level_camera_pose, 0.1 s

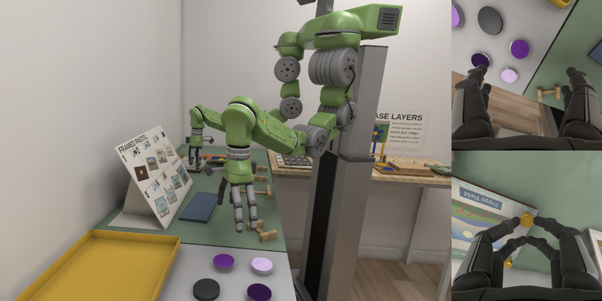R -145 428 1344, -7 100 -2, 24 0 -97, 20, tips 18 -17 147, 18 19 146, -18 6 143, -18 -7 143. L 38 339 656, 0 100 0, -32 0 95, 126, tips 18 74 147, 18 -74 147, -18 -74 147, -18 74 147. Base. Camera 478, 1 26 97, 100 -4 0
R464607586493600498524500403020t500500500i500500500m500500500r500500500 L509585414500600500468500595126t500500500i500500500m500500500r500500500 B500500500

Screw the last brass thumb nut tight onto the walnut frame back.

R464607588493600502473500404005t500510496i500487495m500498499r500502498
